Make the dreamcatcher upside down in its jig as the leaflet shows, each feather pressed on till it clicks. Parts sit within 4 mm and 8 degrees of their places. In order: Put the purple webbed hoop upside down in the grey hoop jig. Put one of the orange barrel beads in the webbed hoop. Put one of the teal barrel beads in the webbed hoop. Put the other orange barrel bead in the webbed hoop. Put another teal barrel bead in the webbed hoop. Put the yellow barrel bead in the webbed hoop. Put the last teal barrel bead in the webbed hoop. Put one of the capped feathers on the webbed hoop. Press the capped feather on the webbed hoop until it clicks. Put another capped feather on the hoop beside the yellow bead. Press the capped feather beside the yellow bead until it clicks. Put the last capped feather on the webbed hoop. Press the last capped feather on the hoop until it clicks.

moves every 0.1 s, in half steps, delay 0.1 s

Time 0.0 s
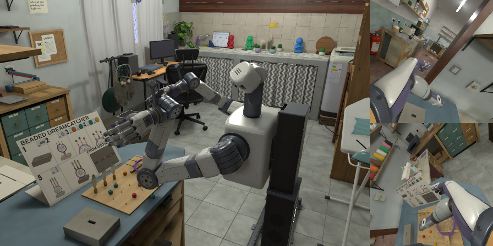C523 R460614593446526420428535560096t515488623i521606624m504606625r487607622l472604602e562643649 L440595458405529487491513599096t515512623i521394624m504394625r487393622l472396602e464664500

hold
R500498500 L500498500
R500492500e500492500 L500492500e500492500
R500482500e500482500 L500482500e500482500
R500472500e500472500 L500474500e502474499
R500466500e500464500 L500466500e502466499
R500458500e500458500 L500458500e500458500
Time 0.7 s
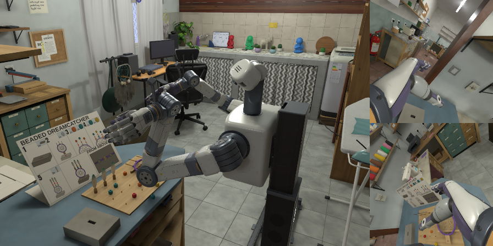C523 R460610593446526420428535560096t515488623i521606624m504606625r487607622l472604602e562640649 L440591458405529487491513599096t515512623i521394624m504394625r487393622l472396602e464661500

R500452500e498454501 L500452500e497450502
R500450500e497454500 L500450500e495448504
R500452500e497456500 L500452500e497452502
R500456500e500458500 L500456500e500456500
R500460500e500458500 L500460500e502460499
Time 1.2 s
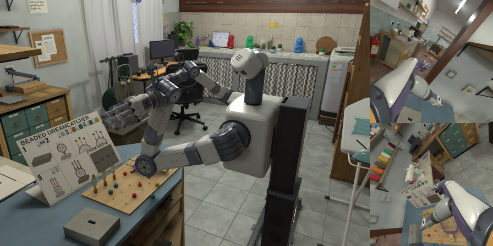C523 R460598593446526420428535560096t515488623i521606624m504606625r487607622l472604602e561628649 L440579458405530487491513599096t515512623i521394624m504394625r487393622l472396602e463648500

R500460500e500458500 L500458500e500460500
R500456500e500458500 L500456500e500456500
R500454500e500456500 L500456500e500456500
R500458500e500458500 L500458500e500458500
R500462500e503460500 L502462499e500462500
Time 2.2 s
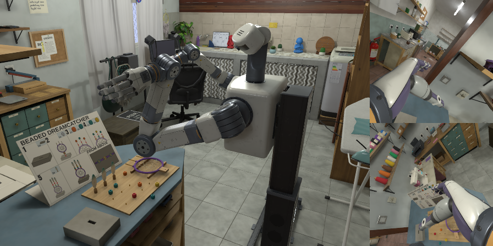C523 R460576593446526420428535560096t515488623i521606624m504606625r487607622l472604602e561606649 L440557458405530487491513599096t515512623i521394624m504394625r487393622l472396602e463626500

R500460500e500460500 L500460500e502462499
R500456500e500458500 L500456500e500456500
R500454500e500456500 L500456500e500456500
R500456500e500456500 L500456500e500456500
R500456500e500456500 L500456500e500456500
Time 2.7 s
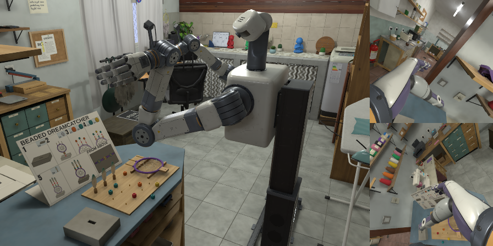C523 R460564593446526420428535560096t515488623i521606624m504606625r487607622l472604602e561595649 L440545458405530487491513599096t515512623i521394624m504394625r487393622l472396602e463614500

R500460500e501458502 L500458500e500460500
R500458500e501458502 L500458500e500460500
R500458500e500458500 L500458500e500458500
R500458500e500458500 L500460500e500460500
R500462500e500462500 L500462500e500462500
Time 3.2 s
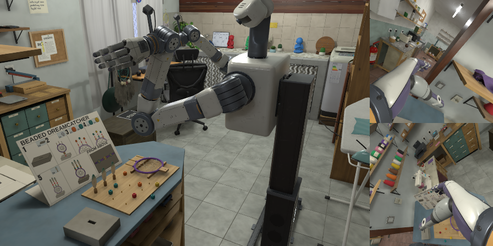C523 R460553593446526420428535560096t515488623i521606624m504606625r487607622l472604602e561583649 L440534458405530487491513599096t515512623i521394624m504394625r487393622l472396602e463603500

R500464500e502464499 L500464500e502464499
R500468500e504464499 L500468500e506470498
R500476500e506470501 L500476500e506478498
R501486502 L500486500e503486498
hold
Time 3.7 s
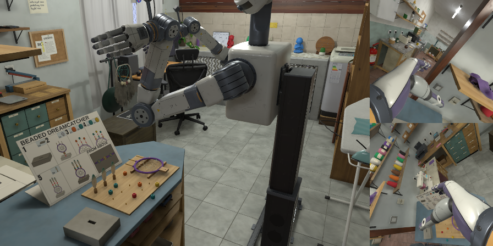C523 R460544593446526420428535560096t515488623i521606624m504606625r487607622l472604602e562574649 L440525458405529487491513599096t515512623i521394624m504394625r487393622l472396602e464595500

hold
hold
B500500503
B500501509
R500498497 B500502518
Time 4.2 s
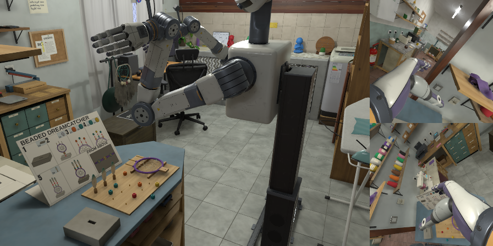C523 R460544593446526420428535560096t515488623i521606624m504606625r487607622l472604602e562573649 L440525458405530487490513599096t515512623i521394624m504394625r487393622l472396602e464594499

B500502528
B500503538
L498500497 B500504546
B500504553
B501504559
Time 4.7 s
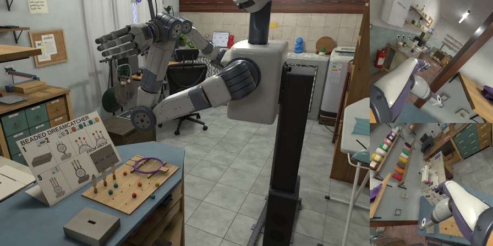C523 R451543577456526414421535551096t515488623i521606624m504606625r487607622l472604602e545573645 L447525441408530476479513597096t515512623i521394624m504394625r487393622l472396602e466594485

B501505566
B501506571
B502506574
B502507578
B503507580
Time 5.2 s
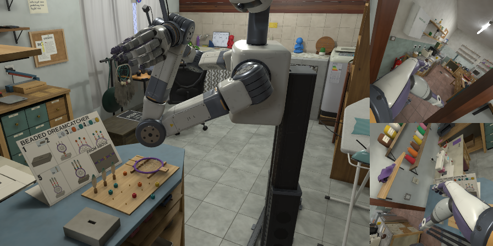C523 R437543541480526406411535529096t515488623i521606624m504606625r487607622l472604602e511573630 L467525408417530454455513589096t515512623i521394624m504394625r487393622l472396602e475594455

R502498499 B503506580
B503506581
B504506578
B504506575
B504505571
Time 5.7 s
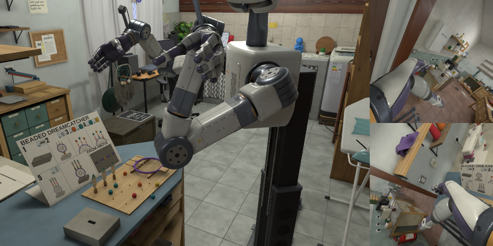C523 R432543493509526404406535501096t515488623i521606624m504606625r487607622l472604602e475573601 L501525376435530430430513571096t515512623i521394624m504394625r487393622l472396602e494594423

B504504567
B503503561
B503503555
B503502547
B503502539
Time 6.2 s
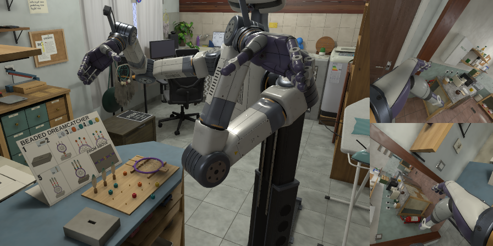C523 R437543456532526409409535478096t515488623i521606624m504606625r487607622l472604602e453573571 L534525359454530416415513552096t515512623i521394624m504394625r487393622l472396602e515594403

B502502531
B501501522
B501500512
hold
hold
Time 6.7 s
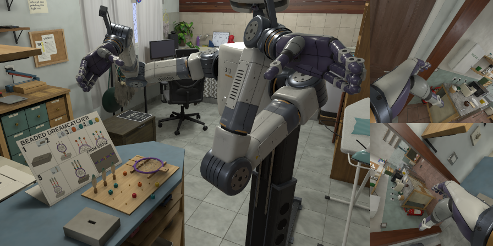C523 R443543441542526413412535468096t515488623i521606624m504606625r487607622l472604602e446573557 L549525354463530412410512542096t515512623i521394624m504394625r487393622l472396602e525594397

hold
hold
hold
hold
Ri501500500r500495501
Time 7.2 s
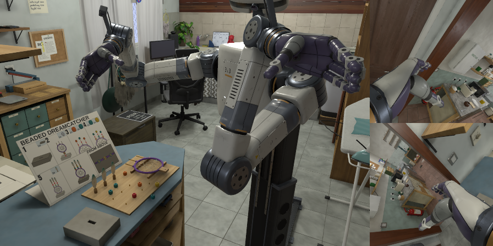C523 R442543441542526413412535468096t515488623i521606624m504606625r487607622l472604602e446573557 L548525355463530412410513542096t515512623i521394624m504394625r487393622l472396602e525594397

Rm501500500r500472499l501485506
Ri502500500m502500500r501440477l505454502
Rr502441452l507437478
Rr505466447l506453454
Rr503492468l504481457
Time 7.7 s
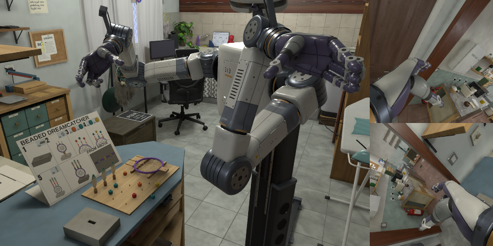C523 R442543441542526413412535468096t515488623i523605624m506606625r488548600l474558604e446573557 L548525355463530412410513542096t515512623i521394624m504394625r487393622l472396602e525594397

Rr500499492l500500479
Rr500500498l500501493
Rr499500497
R503500500499498498500l501500498
R509498499496498495500
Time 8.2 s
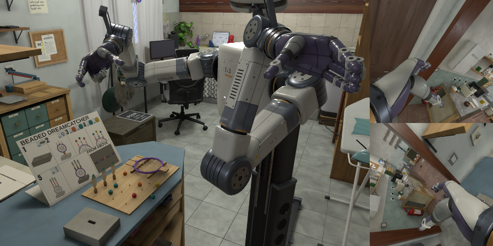C523 R442543441542526413412535468096t515488623i523606624m506606625r490540568l478539560e446573557 L548525355463530412410513542096t515512623i521394624m504394625r487393622l472396602e525594397

R515496497496496491500
R521494495495492486500e500498503
R526492496493490483500e500496507
R532490496489488478500e502498506
R539486496487486472500e502500506
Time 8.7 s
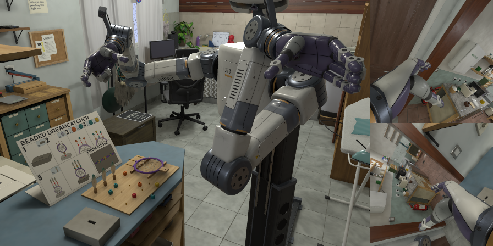C523 R447542440548518414417542462096t515488623i523606624m506606625r490540566l479539560e446573558 L548525355463530412410513542096t515512623i521394624m504394625r487393622l472396602e525594397

R542482497486484468500e502500506
R546478499486482463500e502502506
R546472501487482458500e502502506
R544466505485482452500e503502510
R540460508484482447500e503502510
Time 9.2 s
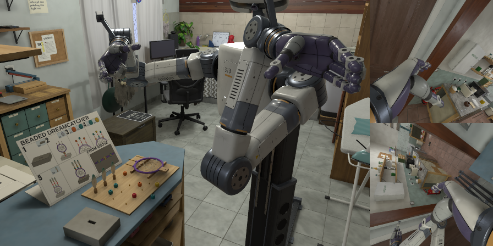C523 R459535440562490422440559446096t515488623i523606624m506606625r490540566l479539560e446573559 L548525355463530412410513542096t515512623i521394624m504394625r487393622l472396602e525594397

R534456510483484443500e503504510
R528452512484484437500e503504510
R518452514485484432500e504504512
R506450515486484426500e504504512
R495450516488486422500e504504512
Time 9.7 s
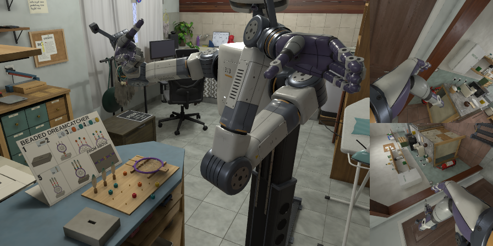C523 R467522443554446435486570430096t515488623i523606624m506606625r490540566l479539560e447573562 L548525355463530412410513542096t515512623i521394624m504394625r487393622l472396602e525594397

R481456514490488418500e504504509
R467464512492490414500e504504509
R454474511495490412500e505508514
R444488508499492410500e505504514
R436502504502494407500e505506514
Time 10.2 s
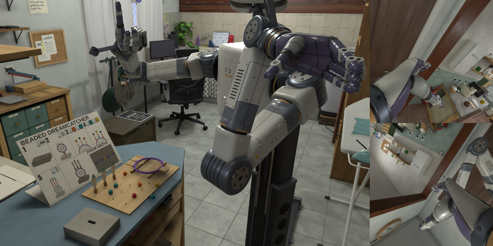C523 R459510447506417444543552427096t515488623i523606624m506606625r490540566l479539560e448574565 L548525355463530412410513542096t515512623i521394624m504394625r487393622l472396602e525594397

R430520499506496406500
R429540497508498405500
R429564495514502403500e506506515
R433592492520504401500e506502515
R433630492528508398500e507502517
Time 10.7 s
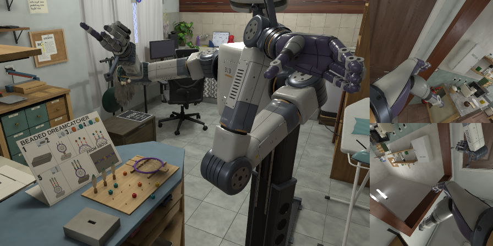C523 R438518447443445439571504430096t515488623i523606624m506606625r490540566l479539560e449575569 L548525355463530412410513542096t515512623i521394624m504394625r487393622l472396602e525594397

R434676498536518397500e509506519
R442730512550526395500e511512522
R455778543564534397500
R473798582572540405500
R495796622576546415500
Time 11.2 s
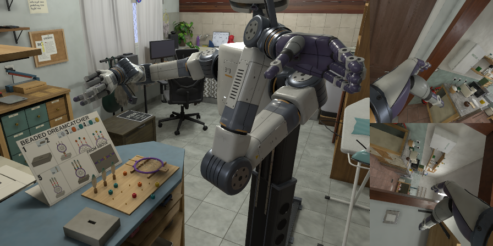C523 R421574450421537452543477413096t515488623i523606624m506606625r490540566l479539560e452577574 L548525355463530412410513542096t515512623i521394624m504394625r487393622l472396602e525594397

R514770655576548425500
R528730678573552430500
R534674673560554437500e529524533
R533620654547554449500e531528532
R528578628535550460500e528522529
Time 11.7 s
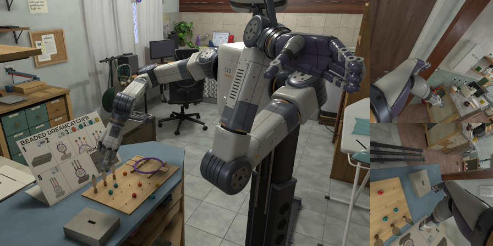C523 R427642493464590525498526403096t515488623i523606624m506606625r490540566l479539560e459583584 L548525355463530412410513542096t515512623i521394624m504394625r487393622l472396602e525594397

R522550605526546468500e526516526
R519532587521542475500e524512522
R518524576518536477500e521512519
R517518567518532480500e519508519
R514514559515530484500e516506515
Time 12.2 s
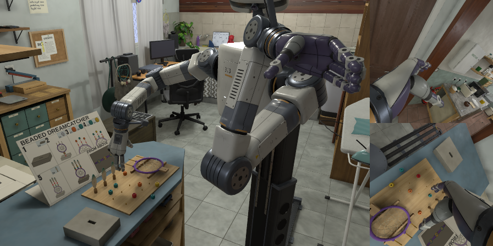C523 R435656522507585552473552419096t515488623i523606624m506606625r490540566l479539560e466587591 L548525355463530412410513542096t515512623i521394624m504394625r487393622l472396602e525594397

R512510551512526486500e515504514
R513508542511520487500e512502513
R512504533509516491500e509502509
R508502524508512494500e507502507
R505502516505508496500
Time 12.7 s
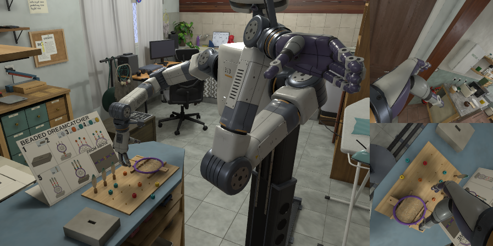C523 R440658535530576557464564433096t515488623i523606624m506606625r490540566l479539560e470588595 L548525355463530412410513542096t515512623i521394624m504394625r487393622l472396602e525594397

R503502508502504496500
hold
R500500500500500500500
hold
hold
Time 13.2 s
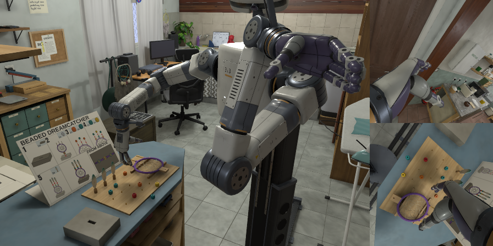C523 R440658538534574558463567436096t515488623i523606624m506606625r490540566l479539560e470587596 L548525355463530412410513542096t515512623i521394624m504394625r487393622l472396602e525594397

Rt500511501i498498500m498489500
Rt498517502i498488503m498484501
Rt498530503i500484504m498484501
Rt500530500i500484503m499487501
Rt502524499i500484502m500488501
Ri499484500m500488500
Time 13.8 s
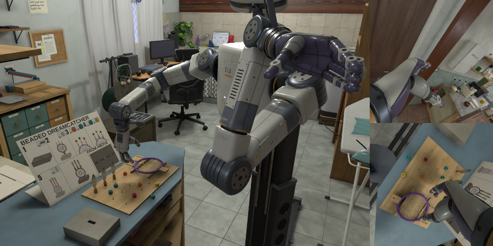C523 R440658538534574558463567436058t513516626i522590628m504588626r490540566l479539560e470587596 L548525355463530412410513542096t515512623i521394624m504394625r487393622l472396602e525594397

Ri499486500m500488500
Ri500491499m500488499
Ri500493499m500488499
hold
Ri500496498
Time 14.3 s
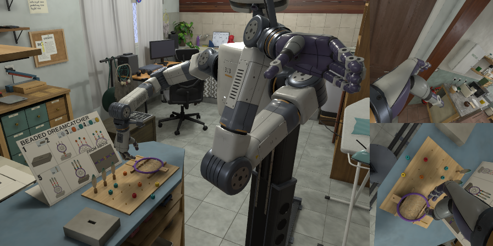C523 R440658538534574558463567436026t515529624i521571628m504569626r490540566l479539560e470587596 L548525355463530412410513542096t515512623i521394624m504394625r487393622l472396602e525594397

Ri500497498
R500502500t500499500i502495499m503500500
R500518500t500501500m503499500
R500536500i502498500
R500554500
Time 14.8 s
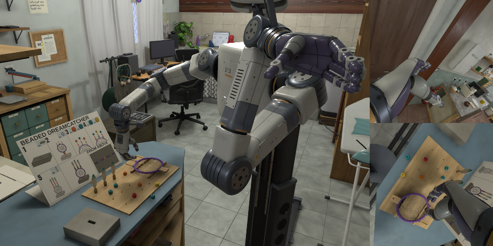C523 R441661538534574558463567436020t515529624i523564626m506565626r490540566l479539560e470588595 L548525355463530412410513542096t515512623i521394624m504394625r487393622l472396602e525594397

R500560500
R500550500
R500532500
R500516500
R500508500
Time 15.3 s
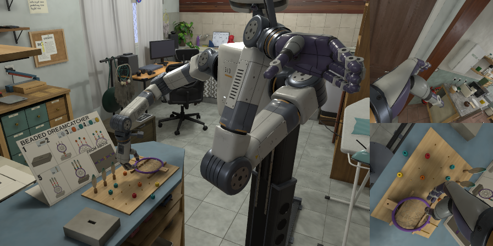C523 R440673538534574558463567436019t516530624i524564626m507564626r490540566l479539560e471594593 L548525355463530412410513542096t515512623i521394624m504394625r487393622l472396602e525594397

hold
hold
hold
R501518502
R505538504
R507554507
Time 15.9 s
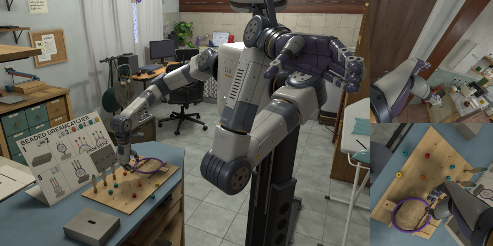C523 R440675538534574558463567436019t516530624i524564626m507564626r490540566l479539560e471595592 L548525355463530412410513542096t515512623i521394624m504394625r487393622l472396602e525594397

R507556513500502500500
R509548516
R512532516
R507514510
hold
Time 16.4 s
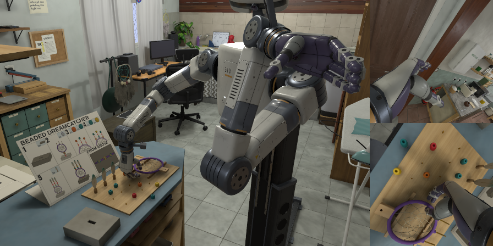C523 R442687541534575557462567436018t516530624i524564626m507562625r490540566l479539560e473599591 L548525355463530412410513542096t515512623i521394624m504394625r487393622l472396602e525594397

R504506505m500504501
Rm500505501
Rt499505500i500494500m500498502
Rm500498502
Rt500505500i500493500m500497501
